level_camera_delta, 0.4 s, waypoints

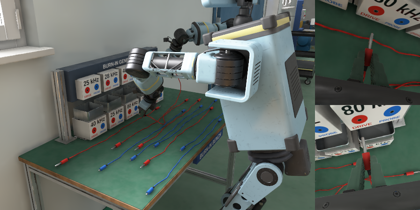R 45 375 1657, -42 87 26, 52 0 86, 12. L -79 573 1405, -30 84 44, 51 -25 82, 12. Base. Camera 624, 0 35 94, 100 0 0

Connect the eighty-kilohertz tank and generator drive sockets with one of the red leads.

R480500515500500500489 L475500515499499500488 B500500500
